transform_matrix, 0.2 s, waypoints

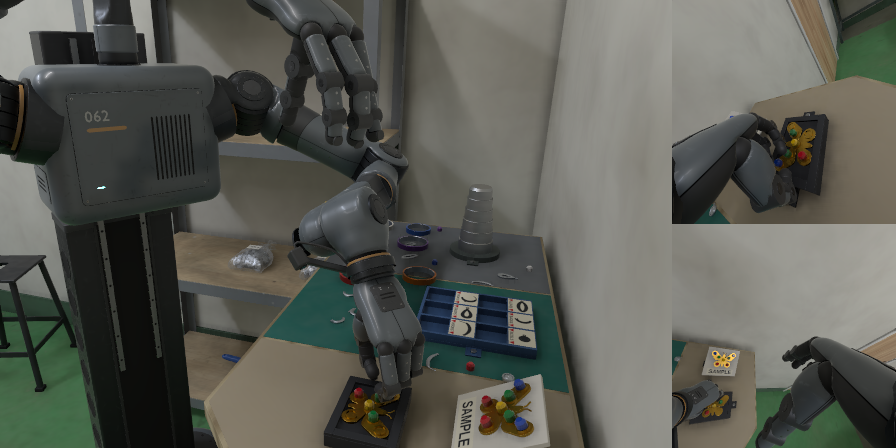R 584 17 372, 0 0 -100, 100 0 0, 96, tips 17 -13 122, 29 106 123, 6 107 125, -18 107 121. L 589 107 28, 1 0 -100, -97 25 -1, 9, tips 17 -28 108, 25 -63 107, 6 -44 74, -13 -41 67. Base. Camera 972 -285 440, -73 60 -33, 63 77 1
right matrix: 0.000 1.000 0.000 0.584 1.000 0.000 0.000 0.017 0.000 0.000 -1.000 0.372; gripper: 0.096; thumb: 0.017 -0.013 0.122; index: 0.029 0.106 0.123; middle: 0.006 0.107 0.125; ring: -0.018 0.107 0.121
left matrix: -0.251 -0.968 0.011 0.589 -0.968 0.251 0.002 0.107 -0.005 -0.011 -1.000 0.028; gripper: 0.009; thumb: 0.017 -0.028 0.108; index: 0.025 -0.063 0.107; middle: 0.006 -0.044 0.074; ring: -0.013 -0.041 0.067
base: 0.000 0.000 0.000

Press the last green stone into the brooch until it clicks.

right matrix: 0.000 1.000 0.000 0.585 1.000 0.000 0.000 0.017 0.000 0.000 -1.000 0.372
left matrix: -0.265 -0.964 -0.003 0.587 -0.964 0.265 0.004 0.107 -0.003 0.004 -1.000 0.009; gripper: 0.011; thumb: 0.017 -0.027 0.108; index: 0.025 -0.065 0.110
